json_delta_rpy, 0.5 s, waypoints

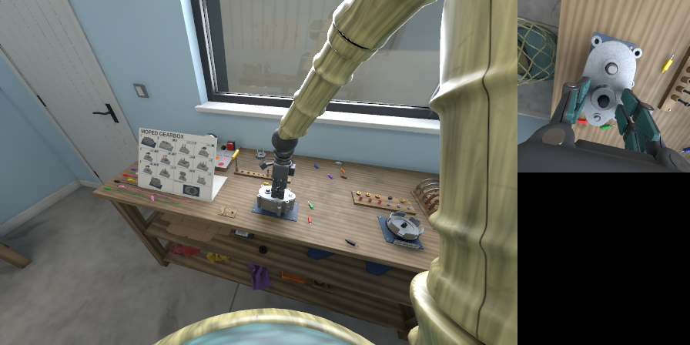R 639 -160 120, 1 1 -100, 92 -40 0, 54. Base. Camera 136 -11 619, 78 -10 -62, -13 -99 0

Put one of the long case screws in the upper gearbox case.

{"arm": {"position": {"x": 14.3, "y": -6.5, "z": 34.1}, "rotation": {"roll": -0.3, "pitch": -0.1, "yaw": 0.8}}, "base": {"forward": 0.6, "left": 0.0, "turn_left": 0.0}}
